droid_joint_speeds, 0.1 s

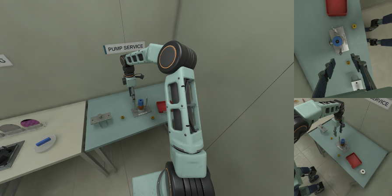R joints 11 41 37 79 -25 69 -72, 586 124 200, 0 0 -100, -98 -19 0, 62. Torso joints 397. Base. Camera 3 119 691, 74 -14 -66, -19 -98 0

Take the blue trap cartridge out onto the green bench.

[0.23, 0.11, -0.07, -0.10, -0.02, -0.02, -0.31, 0.55, 0.000, 0.000, 0.000, 0.00]
